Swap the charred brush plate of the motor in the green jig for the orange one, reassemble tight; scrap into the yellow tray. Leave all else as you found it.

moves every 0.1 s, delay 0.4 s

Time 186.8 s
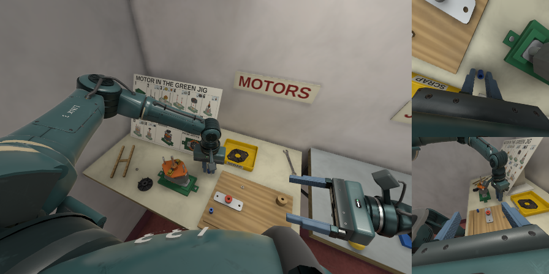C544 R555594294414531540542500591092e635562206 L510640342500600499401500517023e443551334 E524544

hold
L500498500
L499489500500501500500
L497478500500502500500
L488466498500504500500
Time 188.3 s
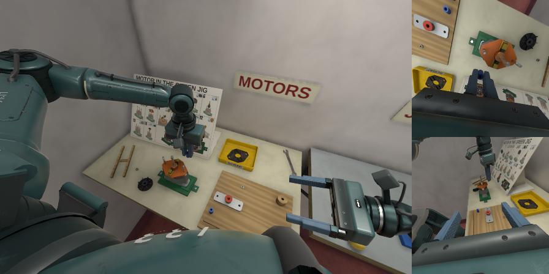C544 R555594294414531540542500591092e635562206 L488608339500600500405500531013e416536324 E524544

L490520499500503500500
L497514500
L500505500
hold
hold
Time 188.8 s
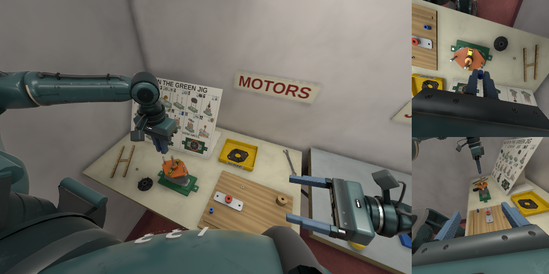C544 R555594294414531540542500591092e635562206 L470603337500600500408500540013e400538312 E524544

hold
hold
hold
L501500500
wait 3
L499503501
L499506501
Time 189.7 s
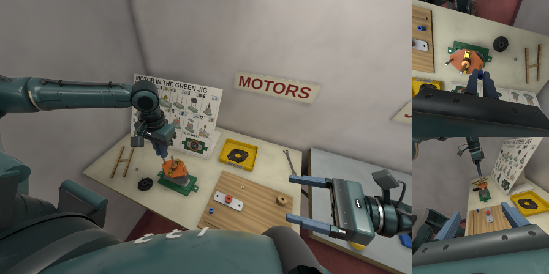C544 R555594294414531540542500591092e635562206 L469607337500600500409500542013e399539311 E524544

L499510501
L500514500
L500518500
L500519500
L500516500500500500500e504500503
L500511500
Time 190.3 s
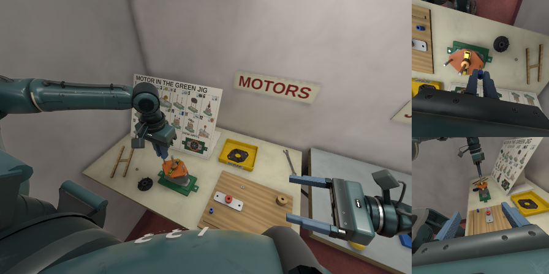C544 R555594294414531540542500591092e635562206 L469609337500600500409500542013e400540312 E524544

L500505500
hold
hold
hold
L500500500500500500510
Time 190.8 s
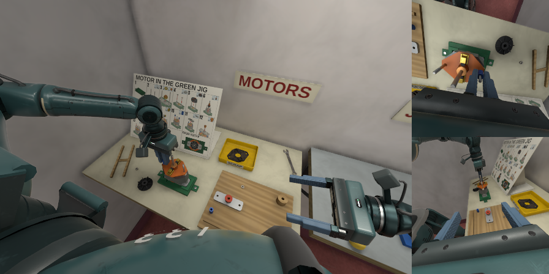C544 R554593294414531540542500591092e635562206 L469617337500600500409500542013e401540313 E524544

hold
hold
hold
L500498500
L500490500
L500480500
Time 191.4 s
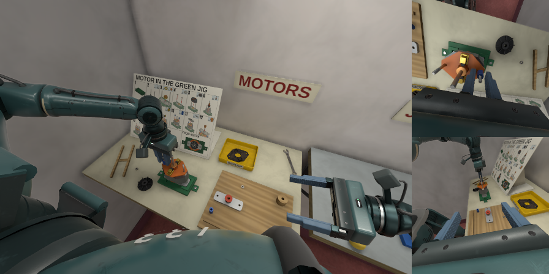C544 R555593294414531540542500591092e635562206 L469617337500600500409500542023e401540313 E524544

L500470500
L501465499
L506472496
L513483490
L522493482
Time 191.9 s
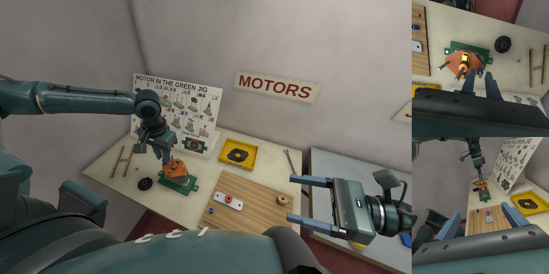C544 R555593294414531540542500591092e635562206 L469611337500600500409500542023e400540312 E524544

L529497476
L529502476e523492519
L525507479e525494518
L525515479e528498519
L528523476499500500500
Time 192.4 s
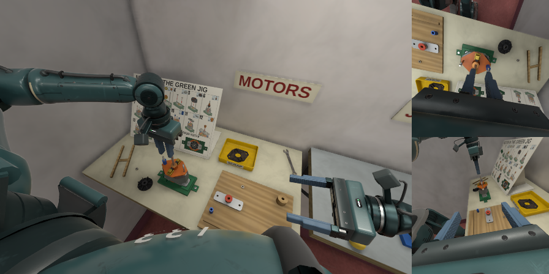C544 R555593294414531540542500591092e635562206 L477601331500600500409500542023e402537314 E524544

L531527474
L532528473
L532528473
L532529474
L529532477e545518511
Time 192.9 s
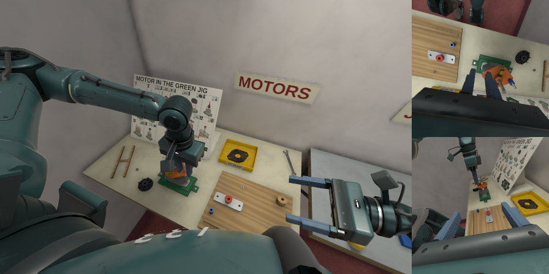C544 R555594294414531540542500591092e635562206 L490608320499600500409499542023e417536325 E524544

L524534480
L514530488
L505523495
L501513499
hold
